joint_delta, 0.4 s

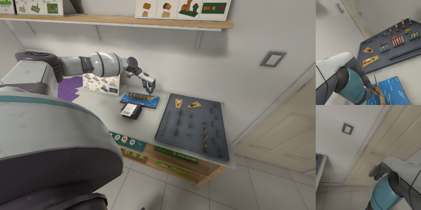R joints 109 56 -51 119 -108 102 -127, 648 -246 496, 0 0 -100, 100 0 0, 119, tips 21 -14 152, 30 130 154, 6 130 155. L joints 49 87 -41 86 128 -51 -65, 607 624 115, 4 -8 -100, -71 70 -8, 0, tips 21 -47 153, 25 -66 155, 9 -55 81. Torso joints 474. Base. Head 48 44. Camera 175 60 639, 49 53 -69, 74 -68 0

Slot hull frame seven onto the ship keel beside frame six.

L500495500495497499499500t501495498i501505498m500500501 B500500500
